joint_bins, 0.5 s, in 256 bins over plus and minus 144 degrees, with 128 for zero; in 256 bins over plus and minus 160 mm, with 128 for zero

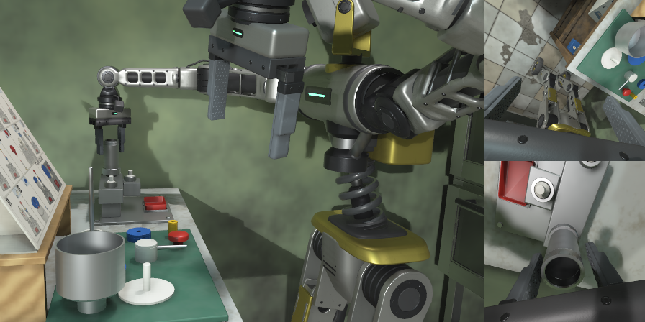R joints 95 58 -99 48 95 -89 -128, 504 -533 170, 0 0 -100, 88 47 0, 56. L joints 146 72 -124 93 -58 104 -136, 380 375 351, 0 -25 -97, 34 -91 24, 110. Torso joints 476. Base. Camera 544 894 416, -29 -94 -19, -96 29 4

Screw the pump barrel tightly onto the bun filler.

128 128 128 128 128 128 130 75 128 128 128 128 128 128 128 255 128 128 128 128
